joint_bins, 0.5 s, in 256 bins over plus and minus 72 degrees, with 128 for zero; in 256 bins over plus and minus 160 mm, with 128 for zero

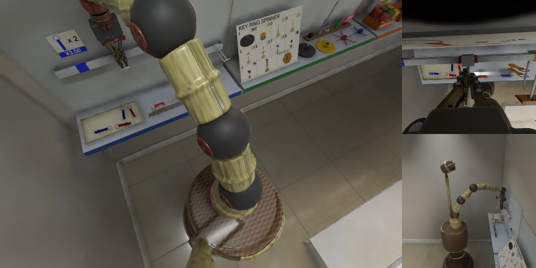R joints -3 27 11 68 0 75 15, 715 41 280, -1 1 -100, -20 -98 0, 3. Torso joints 154. Base. Camera 30 154 825, 35 -28 -89, -61 -79 0

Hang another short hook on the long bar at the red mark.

128 128 129 129 128 126 128 0 128 128 128 128
